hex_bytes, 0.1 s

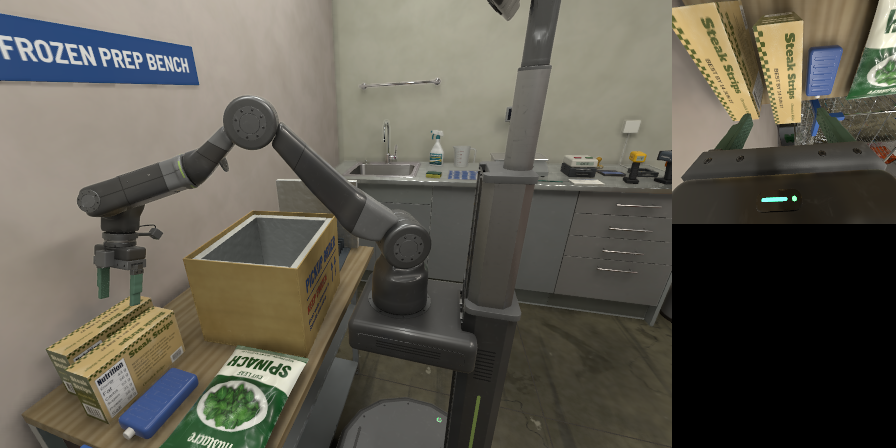R -532 407 612, -11 94 -32, 94 0 -34, 93. Base. Camera 650, -2 38 93, 100 5 0

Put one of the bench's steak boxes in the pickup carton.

80A80083580080080027E800800800
